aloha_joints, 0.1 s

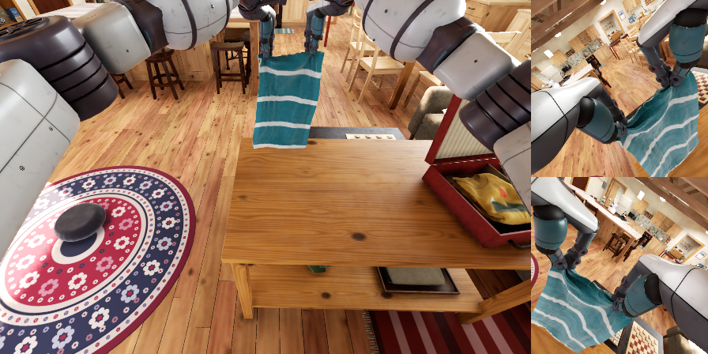R joints 109 25 -64 58 60 -64 19, 1034 -156 1217, 18 5 -98, 96 20 18, 0, tips 22 49 154, 31 63 155, 7 61 154. L joints 117 14 -81 53 66 -57 30, 1037 -6 1207, 17 -6 -98, -96 22 -18, 0, tips 22 -45 153, 31 -62 155, 7 -62 153. Torso joints 483. Base. Head 0 45. Camera 195 0 1449, 71 0 -71, 0 -100 0
[2.034, 0.251, -1.412, 0.922, 1.148, -0.999, 0.531, 0.00, 0.022, -0.045, 0.153, 0.031, -0.062, 0.155, 0.007, -0.062, 0.153, 1.908, 0.443, -1.117, 1.018, 1.044, -1.108, 0.333, 0.00, 0.022, 0.049, 0.154, 0.031, 0.063, 0.155, 0.007, 0.061, 0.154, 0.483, 0.000, 0.000, 0.000, -0.002, 0.785]

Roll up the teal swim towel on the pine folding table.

[2.034, 0.252, -1.413, 0.923, 1.147, -0.999, 0.532, 0.00, 0.026, -0.082, 0.137, 0.028, -0.037, 0.142, 0.007, -0.052, 0.148, 1.908, 0.444, -1.117, 1.019, 1.043, -1.108, 0.334, 0.00, 0.026, 0.086, 0.136, 0.028, 0.037, 0.143, 0.007, 0.051, 0.148, 0.483, 0.000, 0.000, 0.000, -0.002, 0.785]
